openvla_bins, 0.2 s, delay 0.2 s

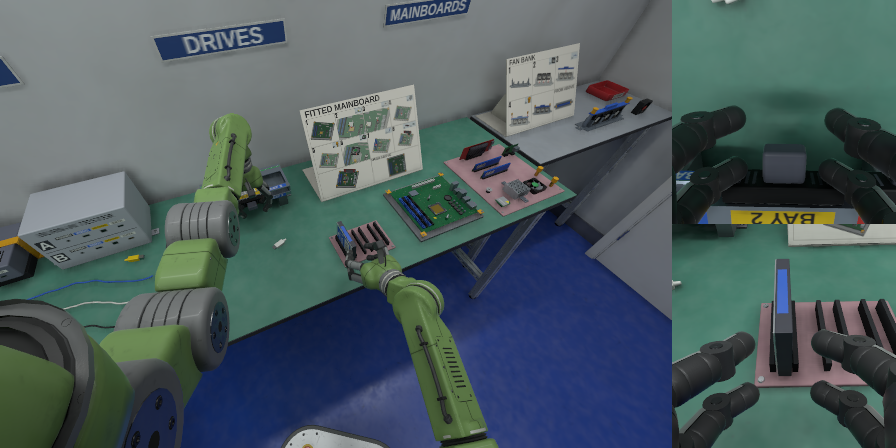R 65 85 778, -36 -27 89, 91 -32 27, 34, tips 18 -25 147, 18 25 147, -18 25 147, -18 -25 146. L -249 -50 884, 0 65 76, -91 32 -27, 48, tips 19 32 146, 18 -31 147, -18 -32 146, -18 32 147. Base. Camera 1576, 0 -65 -76

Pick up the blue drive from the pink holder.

128 128 127 128 128 128 68 128 128 128 128 128 128 128 128 128 128 128 128 139 131 102 129 132 128 116 128 133 128 128 122 128 128 123 128 128 135 128 128 128 128
